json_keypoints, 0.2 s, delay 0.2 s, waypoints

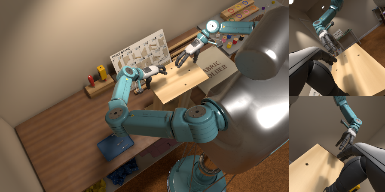R 424 -83 1282, -8 33 -94, 8 94 32, 96, tips 16 -12 123, 21 105 124, 4 106 125. L 432 107 1279, -7 -33 -94, -8 94 -32, 96, tips 15 12 123, 21 -104 125, 4 -107 125. Base. Camera -165 574 2397, 43 -28 -86, -57 -82 -2
{"right": {"points": [433.2, -122.5, 1394.7, 419.3, -137.7, 1263.0, 429.1, -28.4, 1300.5], "thumb": [15.7, -11.9, 123.1], "index": [20.8, 105.4, 124.3], "middle": [4.1, 106.3, 125.3]}, "left": {"points": [440.7, 146.6, 1392.4, 427.7, 161.9, 1260.6, 436.7, 52.5, 1298.1], "thumb": [14.8, 12.0, 122.6], "index": [21.2, -103.9, 124.9], "middle": [4.0, -106.5, 125.5]}, "base": [0.0, 0.0, 0.000]}

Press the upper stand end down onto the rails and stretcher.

{"right": {"points": [428.5, -125.5, 1395.9, 415.1, -140.0, 1264.3, 424.8, -31.3, 1301.8], "thumb": [15.2, -11.7, 123.6], "index": [20.6, 105.4, 124.8], "middle": [4.2, 106.3, 125.2]}, "left": {"points": [435.7, 143.6, 1394.2, 423.3, 159.3, 1262.4, 432.1, 49.8, 1299.6], "thumb": [14.8, 12.1, 122.6], "index": [21.4, -105.2, 124.3], "middle": [4.1, -105.8, 124.9]}, "base": [-1.2, -1.1, 0.000]}
